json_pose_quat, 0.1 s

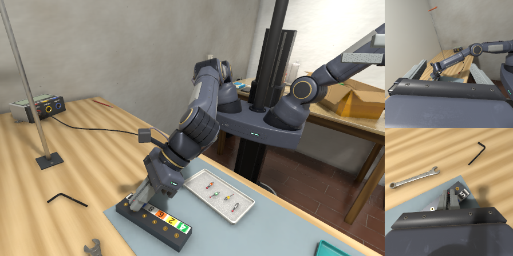R 777 -39 46, 54 -34 -77, -54 -84 0, 6. L 456 280 388, 27 -96 -7, -92 -23 -32, 110. Camera 994 225 405, -77 -46 -45, -54 84 7
{"right": {"position": [0.777, -0.039, 0.046], "rotation": [0.095, 0.901, -0.265, 0.329], "gripper": 0.006}, "left": {"position": [0.456, 0.280, 0.388], "rotation": [0.319, 0.503, -0.530, 0.603], "gripper": 0.110}}

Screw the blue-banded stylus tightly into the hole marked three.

{"right": {"gripper": 0.014}, "left": {"rotation": [0.319, 0.503, -0.531, 0.603]}}
